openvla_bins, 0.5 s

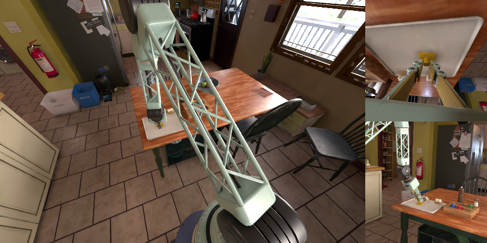R -189 2 1102, -9 18 98, -99 12 -11, 22. Camera 838, 0 -70 -71

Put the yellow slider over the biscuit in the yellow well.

130 110 112 128 128 128 29
